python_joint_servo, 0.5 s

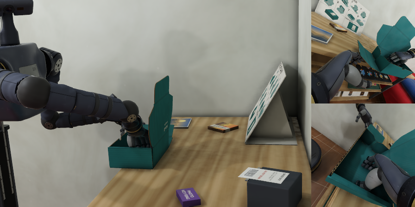R joints 87 31 -109 84 121 -42 -55, 534 -54 17, 1 0 -100, 1 100 0, 51, tips 15 14 124, 20 79 125, 4 81 125, -12 81 121, -28 83 109. L joints -21 21 17 113 90 -50 8, 427 230 25, 21 -91 -35, -98 -20 -6, 76, tips 15 -2 125, 21 -92 126, 4 -92 125, -13 -93 122, -27 -93 108. Torso joints 662. Base. Camera 975 -1390 510, -26 94 -21, 97 25 -6
right.servo_j([1.516, 0.548, -1.901, 1.474, 2.106, -0.734, -0.954])
right.gripper.move(0.051)
right.move_thumb(0.015, 0.014, 0.124)
right.move_index(0.020, 0.079, 0.125)
right.move_middle(0.004, 0.081, 0.125)
right.move_ring(-0.012, 0.081, 0.121)
right.move_little(-0.028, 0.083, 0.109)
left.servo_j([-0.361, 0.370, 0.300, 1.979, 1.572, -0.869, 0.132])
left.gripper.move(0.076)
left.move_thumb(0.015, -0.002, 0.125)
left.move_index(0.021, -0.092, 0.126)
left.move_middle(0.004, -0.092, 0.125)
left.move_ring(-0.013, -0.093, 0.122)
left.move_little(-0.027, -0.093, 0.108)
torso.move(0.662)
base.move(0.000, 0.000, 0.000)

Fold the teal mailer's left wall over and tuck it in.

right.servo_j([1.495, 0.529, -1.917, 1.446, 2.095, -0.729, -0.957])
right.gripper.move(0.062)
right.move_thumb(0.015, 0.010, 0.125)
right.move_index(0.020, 0.091, 0.126)
right.move_middle(0.004, 0.084, 0.127)
right.move_ring(-0.012, 0.080, 0.121)
right.move_little(-0.028, 0.082, 0.109)
left.servo_j([-0.253, 0.416, 0.277, 1.971, 1.676, -0.965, -0.141])
left.move_index(0.021, -0.093, 0.125)
left.move_middle(0.004, -0.092, 0.126)
left.move_little(-0.028, -0.093, 0.107)
torso.move(0.661)
